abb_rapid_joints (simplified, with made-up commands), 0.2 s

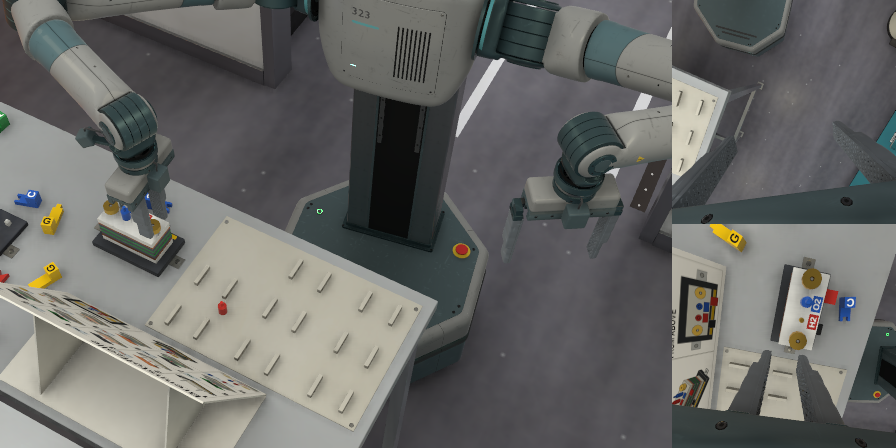R joints 103 55 -98 114 -82 90 156, 542 -300 992, 0 0 -100, -99 12 0, 34. L joints 130 66 -110 124 112 -95 78, 450 360 1091, 0 0 -100, -39 92 0, 128. Torso joints 674. Base. Camera 1326 264 2279, -56 -16 -81, -31 95 2
T_ROB_R: MoveAbsJ [103.5,55.0,-97.7,114.3,-81.7,89.8,155.7], v10, fine, tool0;
T_ROB_R: g_MoveTo 34.3;
T_ROB_L: MoveAbsJ [129.7,66.1,-110.2,123.7,111.7,-95.2,78.4], v10, fine, tool0;
T_ROB_L: g_MoveTo 128.0;
Set_torso [673.7];
Set_base [0.0,0.0,0.0];

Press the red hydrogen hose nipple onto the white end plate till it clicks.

T_ROB_R: MoveAbsJ [101.3,45.7,-97.7,110.4,-82.5,87.6,158.4], v300, fine, tool0;
T_ROB_L: MoveAbsJ [129.7,66.2,-110.2,123.8,111.7,-95.2,78.5], v10, fine, tool0;
